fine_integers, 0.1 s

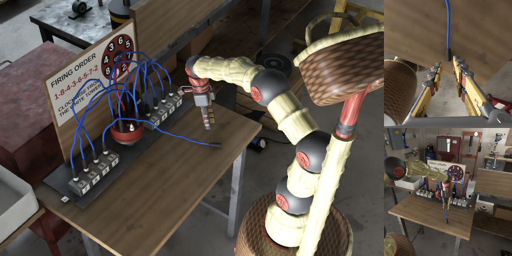R 429 -360 143, -17 -4 -99, 21 -98 0, 25. Base. Camera 52 937 1440, 23 -67 -70, -95 -32 0
42912,-35956,14301,30932,3241,-2672,2539,0,0,0

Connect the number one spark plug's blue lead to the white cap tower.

42853,-35985,13865,30929,3243,-2674,2539,5,3,0
